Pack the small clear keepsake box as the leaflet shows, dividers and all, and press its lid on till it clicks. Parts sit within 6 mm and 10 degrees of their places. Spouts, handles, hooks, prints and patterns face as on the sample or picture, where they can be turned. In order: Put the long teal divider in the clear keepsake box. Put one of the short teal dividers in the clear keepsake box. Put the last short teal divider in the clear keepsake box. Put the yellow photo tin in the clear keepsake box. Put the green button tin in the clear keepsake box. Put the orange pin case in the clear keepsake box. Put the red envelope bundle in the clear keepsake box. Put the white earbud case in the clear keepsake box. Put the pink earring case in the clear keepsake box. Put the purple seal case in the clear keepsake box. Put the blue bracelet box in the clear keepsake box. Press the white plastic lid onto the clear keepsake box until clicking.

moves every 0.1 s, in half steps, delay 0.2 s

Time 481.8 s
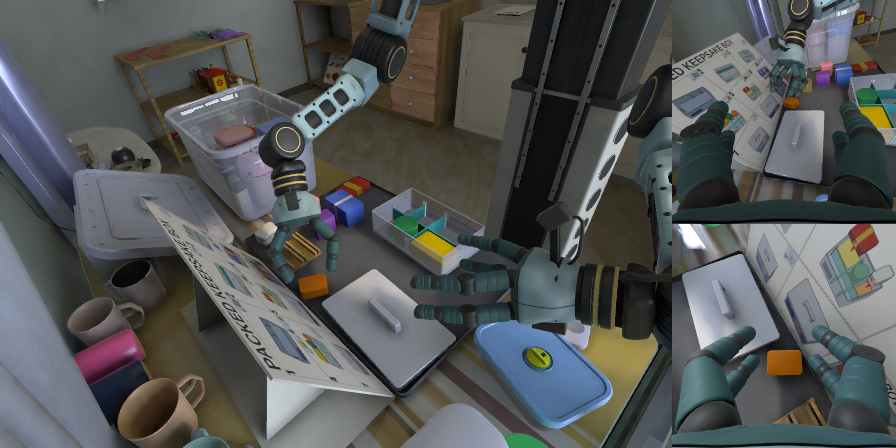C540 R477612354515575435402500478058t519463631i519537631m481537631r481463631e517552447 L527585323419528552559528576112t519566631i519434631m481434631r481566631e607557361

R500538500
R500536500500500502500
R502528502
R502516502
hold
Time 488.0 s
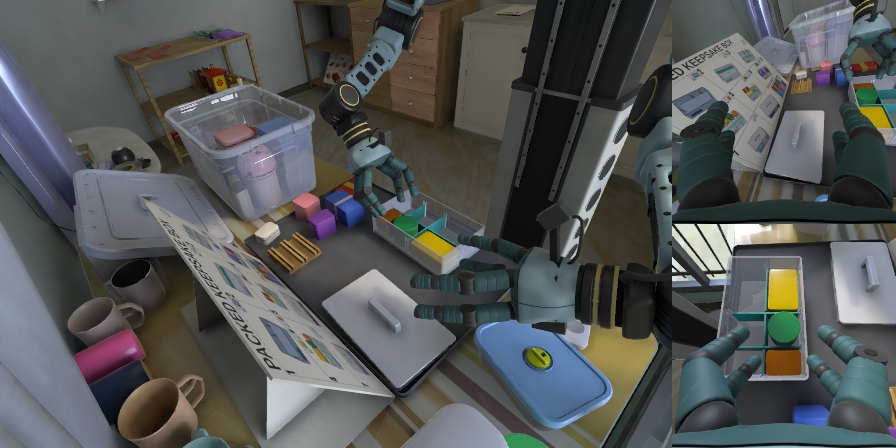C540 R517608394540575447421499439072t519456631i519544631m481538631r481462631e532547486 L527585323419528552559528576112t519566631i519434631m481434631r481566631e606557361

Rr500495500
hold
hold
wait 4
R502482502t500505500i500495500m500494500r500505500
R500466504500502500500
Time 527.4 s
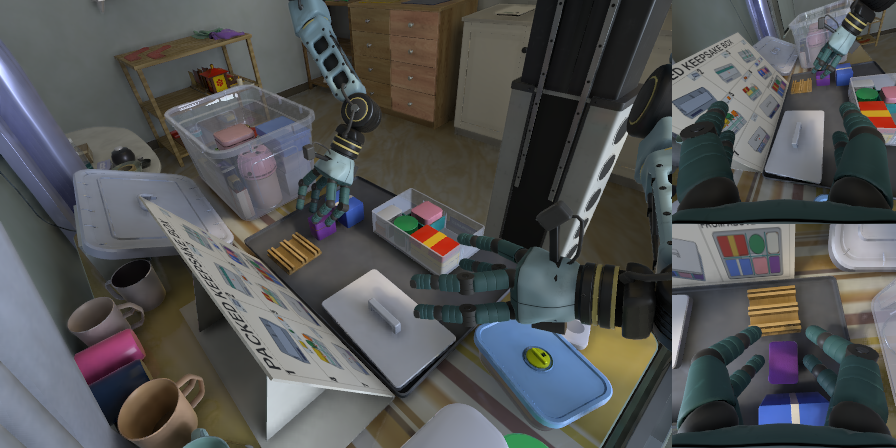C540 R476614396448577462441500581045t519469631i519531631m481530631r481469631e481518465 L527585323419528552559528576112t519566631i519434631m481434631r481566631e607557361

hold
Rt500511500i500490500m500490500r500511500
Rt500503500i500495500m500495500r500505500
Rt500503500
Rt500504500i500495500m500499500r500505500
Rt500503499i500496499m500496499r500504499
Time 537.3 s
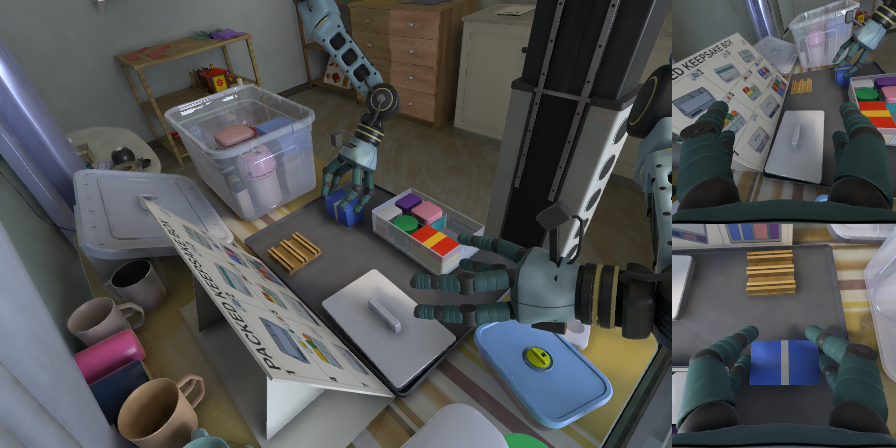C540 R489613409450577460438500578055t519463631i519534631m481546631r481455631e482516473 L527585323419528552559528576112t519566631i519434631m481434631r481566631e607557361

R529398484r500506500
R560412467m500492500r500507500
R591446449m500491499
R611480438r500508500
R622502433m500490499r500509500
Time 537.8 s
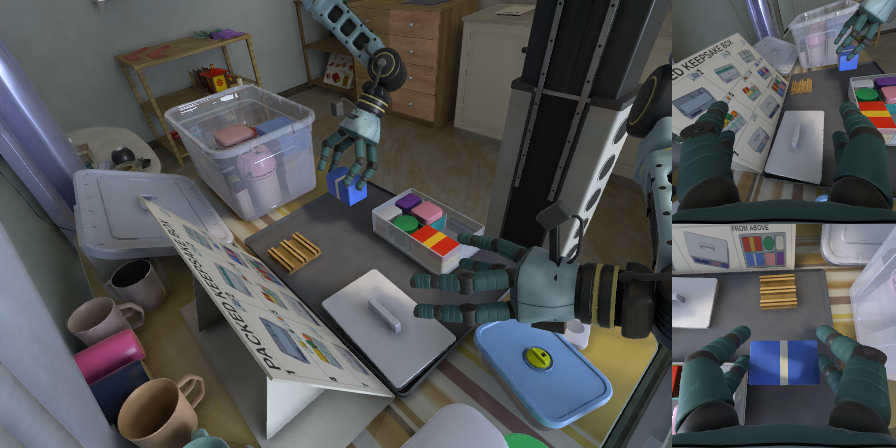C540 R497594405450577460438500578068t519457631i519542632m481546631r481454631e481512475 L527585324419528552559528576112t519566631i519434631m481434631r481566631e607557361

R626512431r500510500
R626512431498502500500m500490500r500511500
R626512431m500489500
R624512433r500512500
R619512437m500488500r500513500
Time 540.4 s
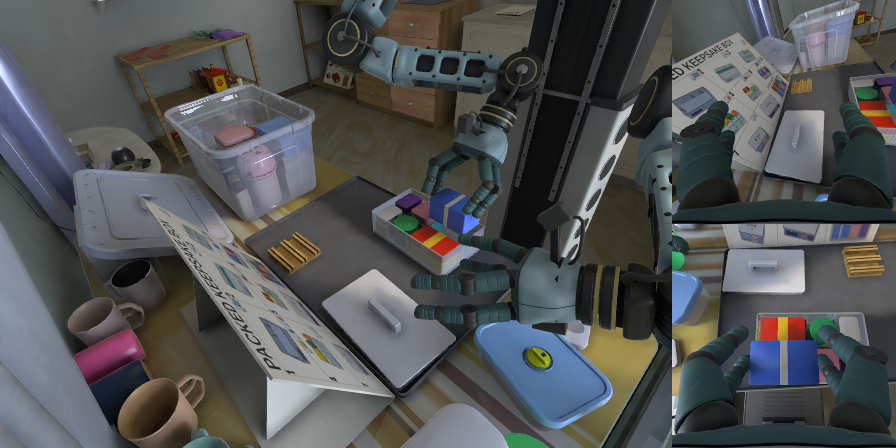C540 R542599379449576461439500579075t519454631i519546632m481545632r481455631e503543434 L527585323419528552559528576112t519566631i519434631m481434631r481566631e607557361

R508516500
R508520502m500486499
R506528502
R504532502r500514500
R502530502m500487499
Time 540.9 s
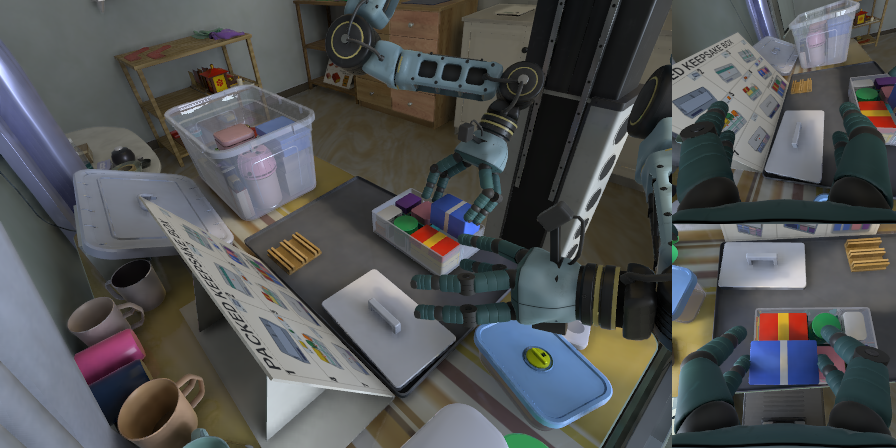C540 R543603379449577461439499579077t519454631i519547632m481545631r481455631e505544434 L527585323419528552559528576112t519566631i519434631m481434631r481566631e607557361

R502522502r500514499
hold
hold
Rm500487500r500513500
Rm500488500
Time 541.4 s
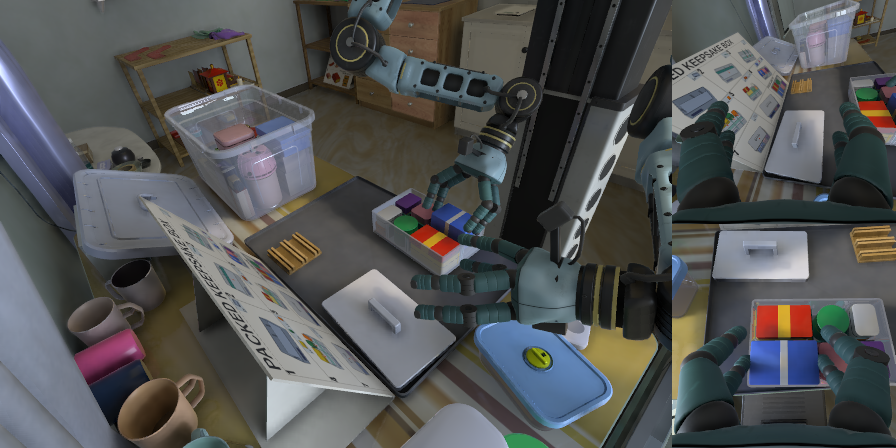C540 R543608379449577461439499579077t519454631i519547632m481545631r481455631e506545434 L527585323419528552559528576112t519566631i519434631m481434631r481566631e607557361

Rr500512500
Rt500488499i500512499m500501502r500499502
Rt500487500m500504503r500496503
Rm500507502r500493502
Ri500505500m500508501r500492501
Rm500509498r500491498
Rm500507498r500492498
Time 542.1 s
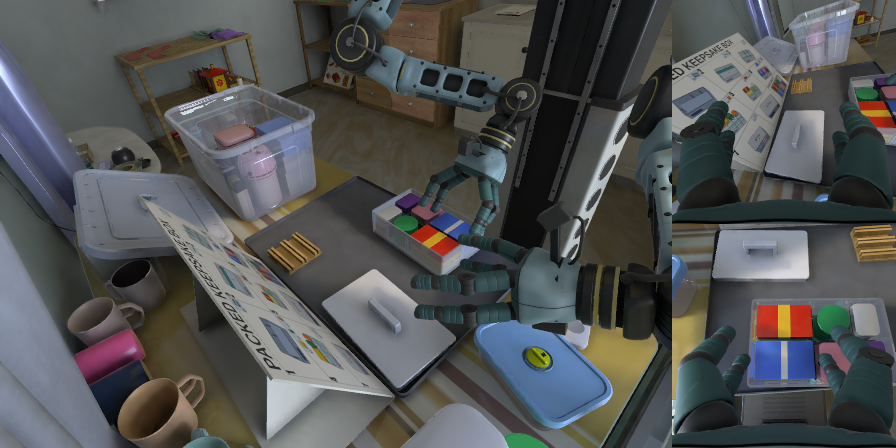C540 R543608379449577461439499579101t519441631i519558631m481552633r481449634e506545434 L527585323419528552559528576112t519566631i519434631m481434631r481566631e607557361

Rm500505498
hold
hold
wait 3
R500482502t500511500i500488500m500489500r500510500
R500464500500502498500m500488500
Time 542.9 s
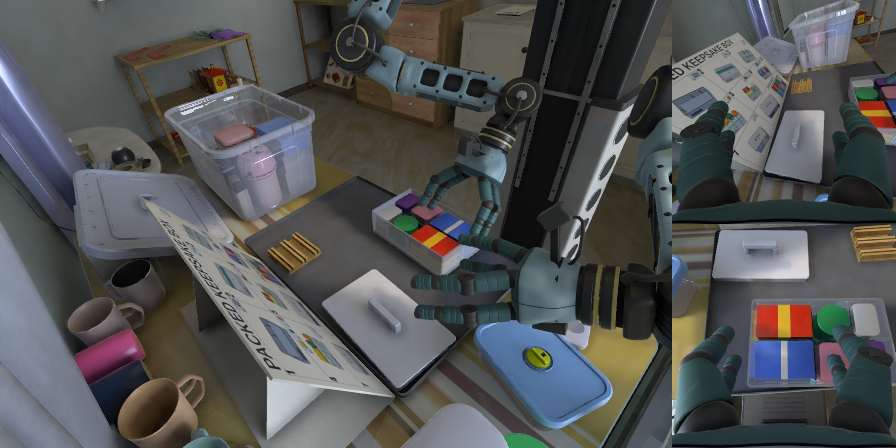C540 R543608379449577461439499579102t519441631i519559631m481559631r481441632e506545434 L527585323419528552559528576112t519566631i519434631m481434631r481566631e607557361

R491454490500510494500t500511500i500489500m500489500r500510500
R485458481499522490500t500511500i500489500m500489500r500510500
R474476469497532484500t500511500i500489500m500489500r500510500
R470492464497538482500t500511500i500489500m500489500r500510500
R466506460497542480500t500511500i500489500m500489500r500510500
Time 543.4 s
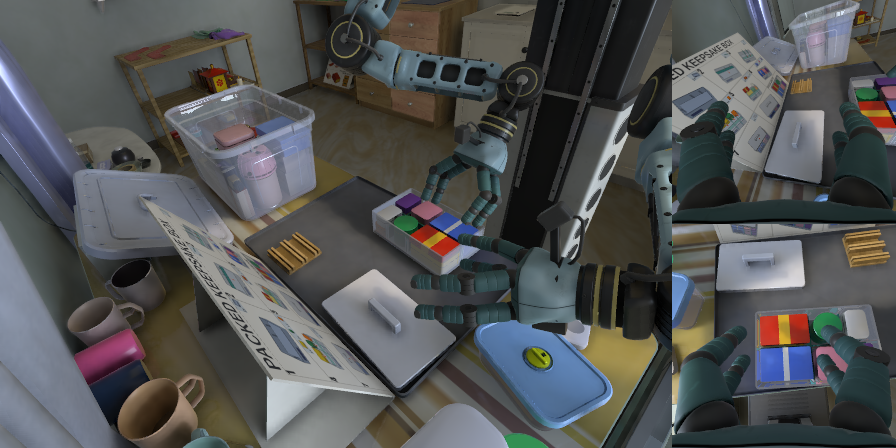C540 R541601376449579466447503585069t519458632i519543631m481544631r481455632e504544434 L527585323419528552559528576112t519566631i519434631m481434631r481566631e607557361

R468510460497542480500t500512500i500489500m500489500r500510500
R468510460497542478500t500512500i500488500m500488500r500511500
R466510460495542478500t500513500i500488500m500488500r500512500
R466510460495542478500t500506499i500488499m500488499r500513499
R466510462497542480500t500506499i500494499m500494499r500508499
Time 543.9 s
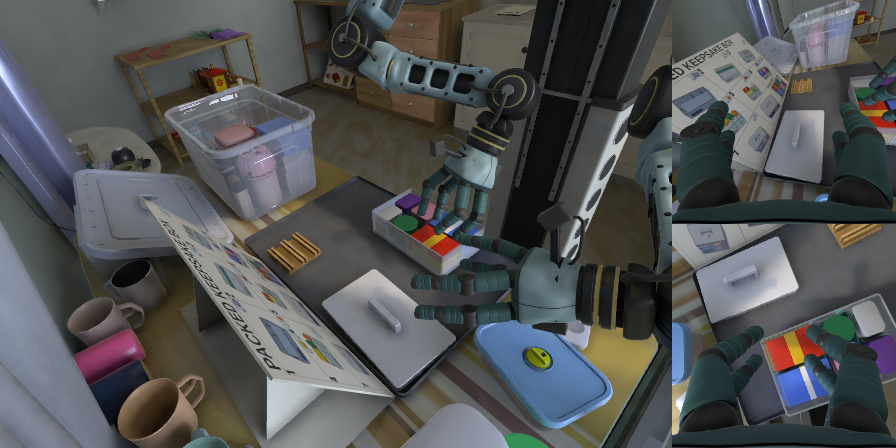C540 R533603367454586480477510597036t519475632i519527632m481528632r481469632e506544433 L527585323419528552559528576112t519566631i519434631m481434631r481566631e607557361

R466510462497540480500t500503500i500495500m500495500r500507500
R466508460497540480500t500502499i500498499m500498499r500503499
R466510460495542478500t500505499i500492498m500492498r500508498
R466510460495542478500t500502499i500497499m500497499r500503499
R466510460495542478500t500505499i500493498m500493498r500508498
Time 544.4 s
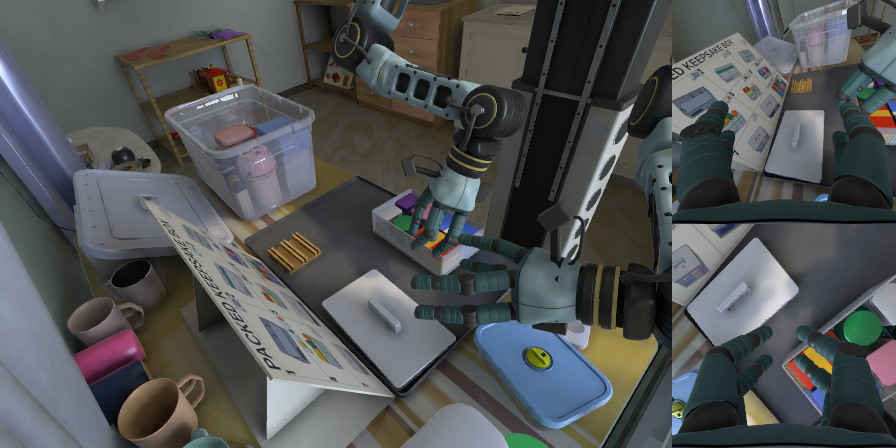C540 R525605358464593492513514598019t519482630i519517630m481518630r481481630e508545429 L527585323419528552559528576112t519566631i519434631m481434631r481566631e607557361

R464510460497542480500t500498501i500503501m500502501r500499501
R464510462497542480500
R466510462497542480500
R466510462495542480500i500502501
R466508460495540480500
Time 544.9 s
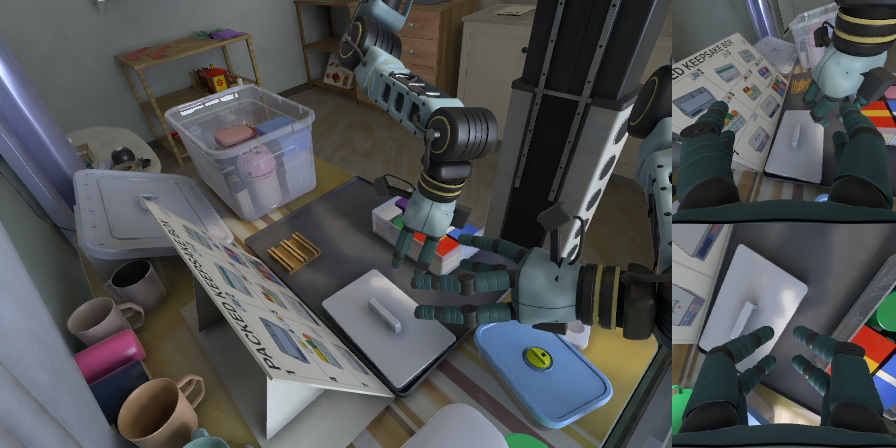C540 R518608350476597499542511590021t519482631i519518630m481518630r481482631e511544424 L527585323419528552559528576112t519566631i519434631m481434631r481566631e607557361

R464510462495540480500
R464510462495542478500
R466510462495542480500
R468508464497540480500
R472506469497532484500
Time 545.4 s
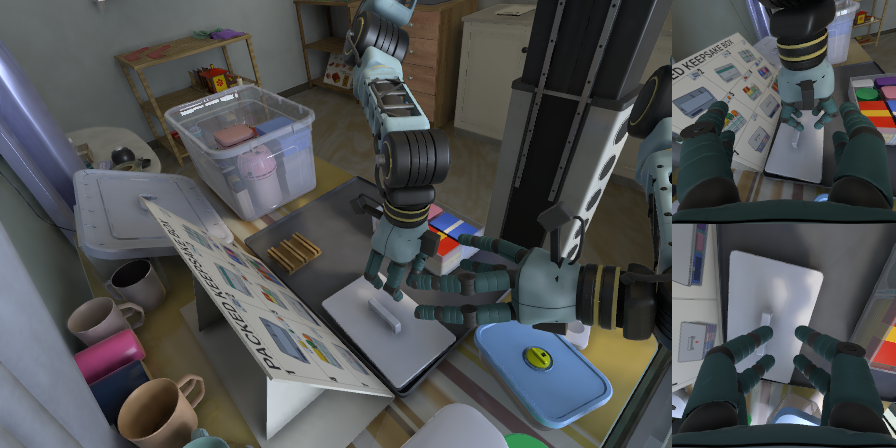C540 R510611341493600501571504570022t519481631i519519631m481519631r481481631e514541416 L527585323419528552559528576112t519566631i519434631m481434631r481566631e607557361

R481504479497524488500
R489502491
hold
hold
hold
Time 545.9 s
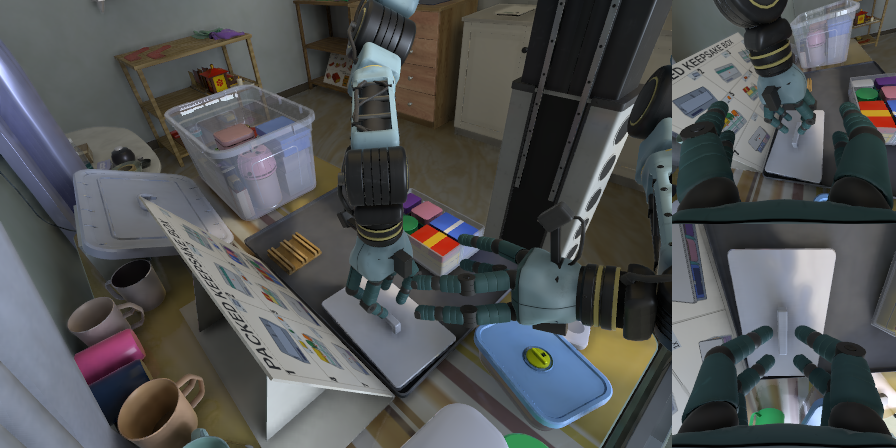C540 R507612337501600500580499560022t519481631i519519631m481519631r481481631e515537410 L527585323419527552559528576112t519566631i519434631m481434631r481566631e607557361

R500510502
R500522502
R500534502498500502500
R500538502
R500534502
R500526502
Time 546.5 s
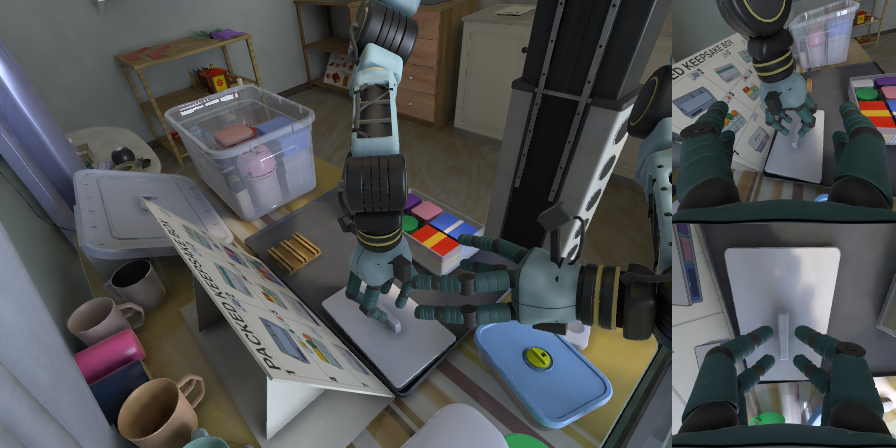C540 R507617337500600500580500560022t519481631i519519631m481519631r481481631e517536409 L527585323419528552559528576112t519566631i519434631m481434631r481566631e607557361

R500516502
hold
hold
hold
Rt500505500i500495500m500496500r500505500
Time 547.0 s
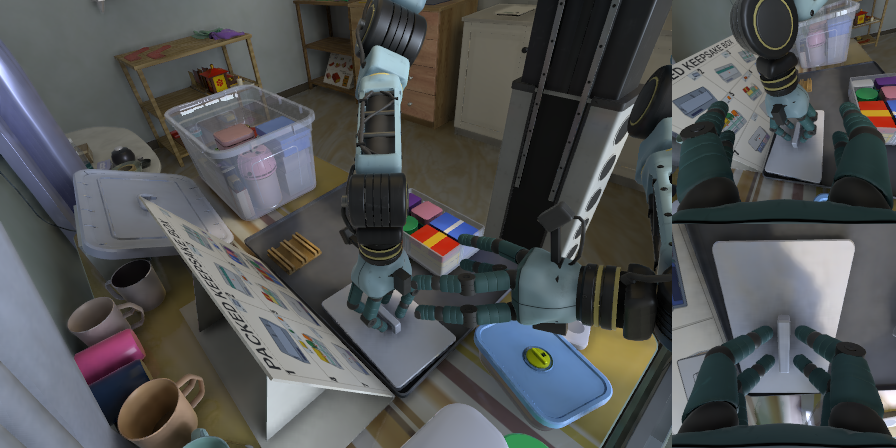C540 R507621337499600500580501560022t519481631i519519631m481519631r481481631e518536407 L527585323419527552559528576112t519566631i519434631m481434631r481566631e607557361

R502498502
Rt500505500i500495500r500505500
Rt500505500i500495500m500496500r500505500
R500498502t500505500i500495500m500496500r500505500
Rt500501500i500499500m500496500r500505500
Rt500504498i500493497m500494498r500506497
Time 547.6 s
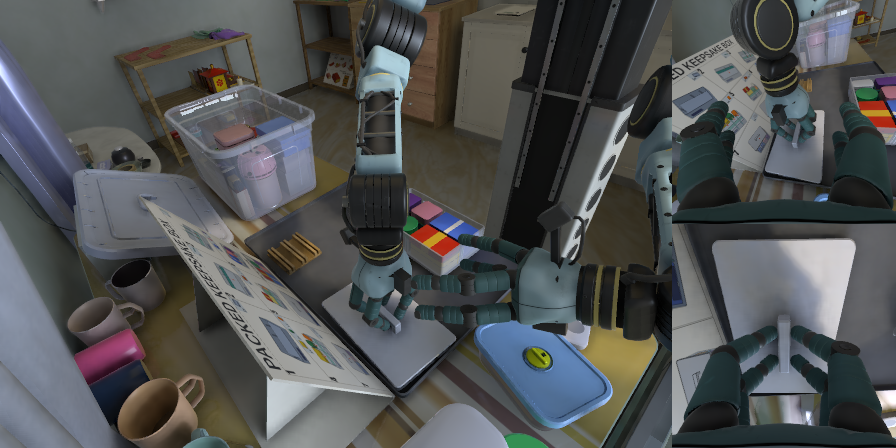C540 R507621337499600500580501560011t519487631i519514631m481514631r481487631e519536407 L527585323419527552559528576112t519566631i519434631m481434631r481566631e607557361

Rt500512494i500480491m500482492r500518491
Rt500520490i500470483m500472484r500528483
Rt500521489i500468480m500469481r500530481
R500494502
R500482502i500469481
R500466502
R500440502
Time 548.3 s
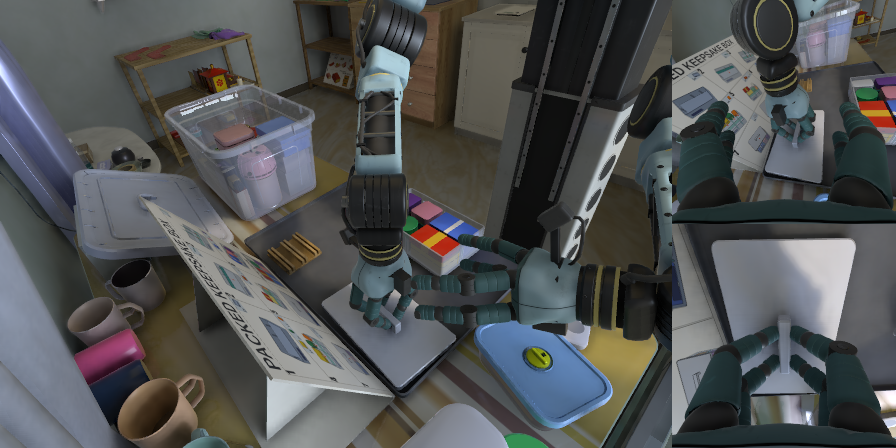C540 R507620337499600500580501560006t519489630i519512631m481512630r481489630e518536407 L527585323419527552559528576112t519566631i519434631m481434631r481566631e607557361

R500416504
R502394504
R505384512
R516400535
R532426564
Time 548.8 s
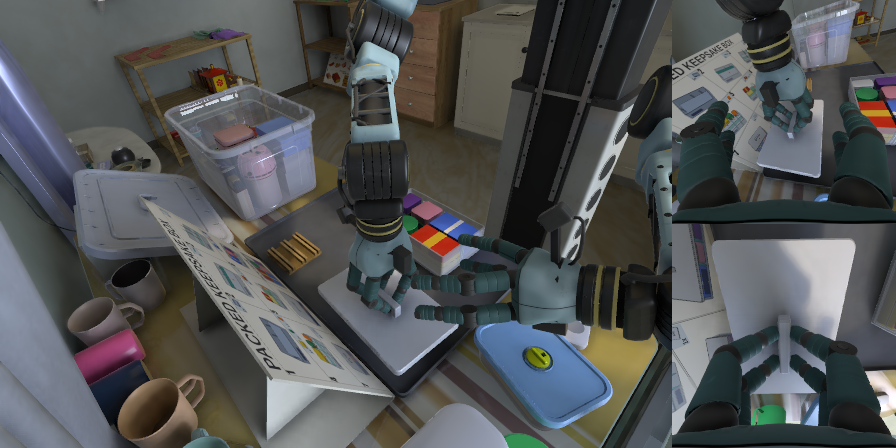C540 R507605337499600499580501560006t519489630i519512631m481512630r481489630e512538413 L527585323419527553559528576112t519566631i519434631m481434631r481566631e607557361

R545470592
R552502607
R556524613
R558530615502498498500e512538604
R558532615
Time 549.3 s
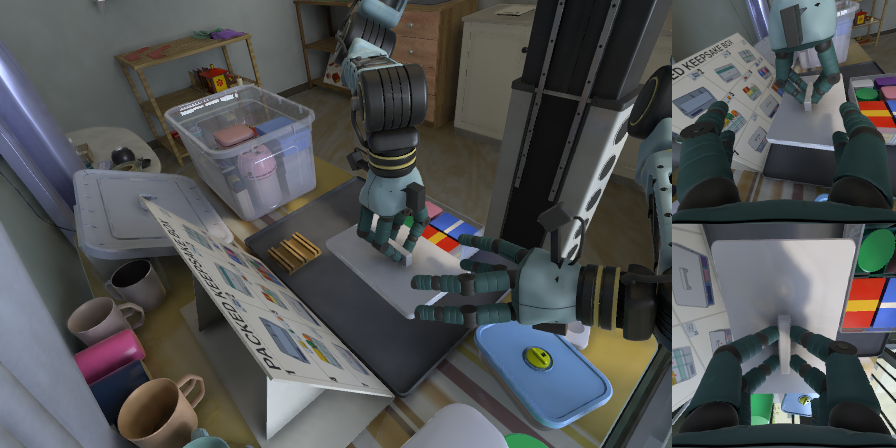C540 R515595352499600499580502560006t519489630i519512631m481512630r481489630e509545431 L527585323419527553559528576112t519566631i519434631m481434631r481566631e607557361

R558534615
R556534613502498500500
R554530605
R543524586
R533516562
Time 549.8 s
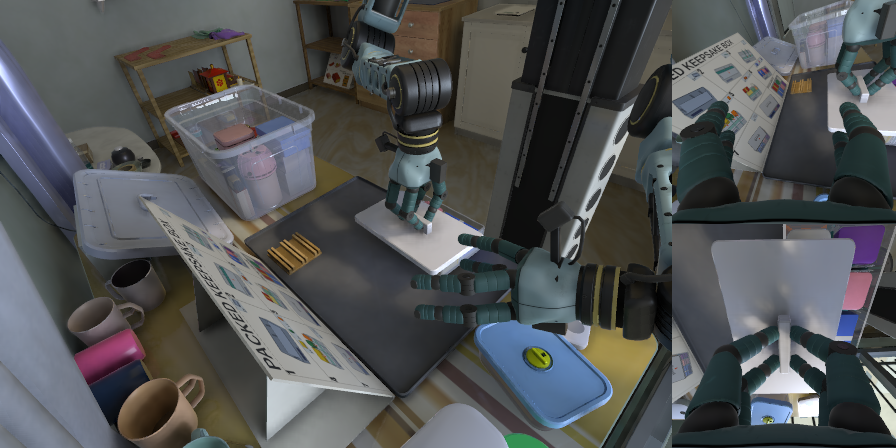C540 R527601376499600499580501561006t519489630i519512631m481512630r481489630e511550453 L527585323419527553559528576112t519566631i519434631m481434631r481566631e607557361

R520510535
R509504516
hold
hold
hold
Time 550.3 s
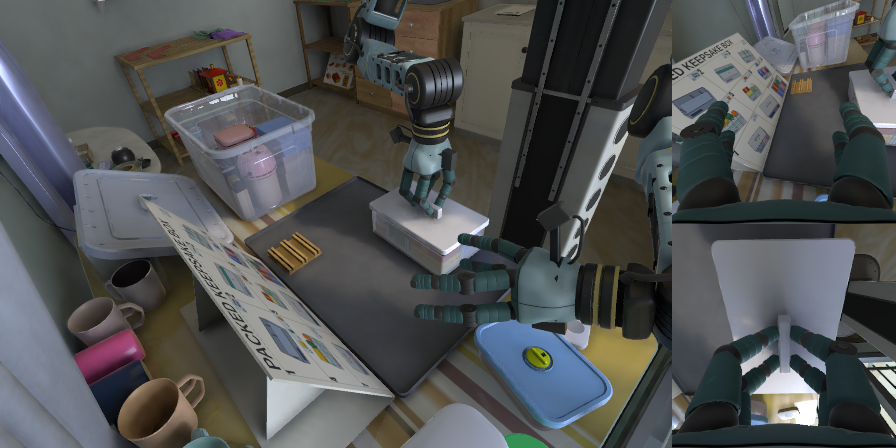C540 R532604386499600499579501561006t519489630i519512631m481512630r481489630e512550460 L527585323419528552559528576112t519566631i519434631m481434631r481566631e607557361

R500508500500500498500
R500518500
R500526500
R500526502
R502522502
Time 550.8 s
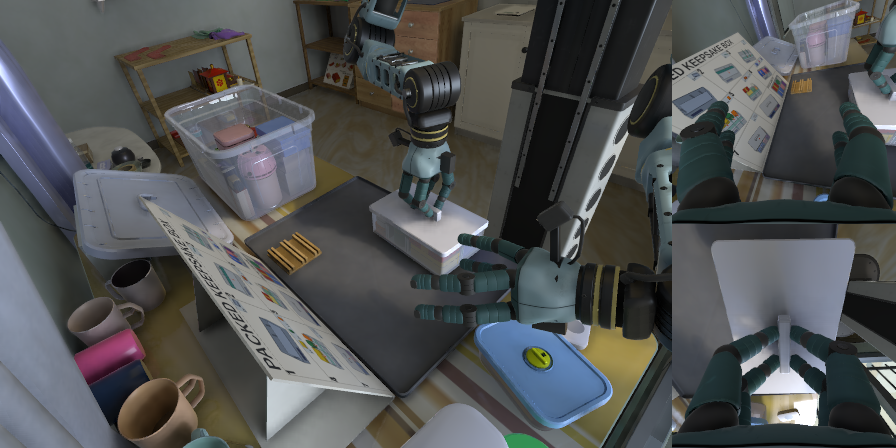C540 R532607386500600500579500561006t519489630i519512631m481512630r481489630e512550460 L527585323419528552559528576112t519566631i519434631m481434631r481566631e607557361

R502520502
R502524502
R500526502
R500526502
hold
